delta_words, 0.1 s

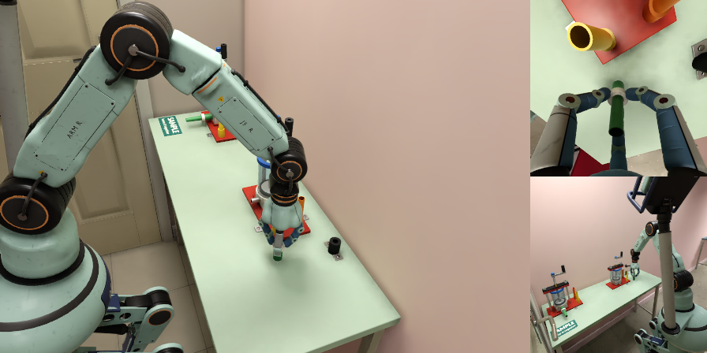R 56 692 640, -1 100 1, 78 2 -62, 23, tips 0 -21 146, 17 10 146, -16 9 146. Base. Camera 741, 2 60 80, 100 -3 0

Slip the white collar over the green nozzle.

R down 5 close 15t500513494i486490492m514489492
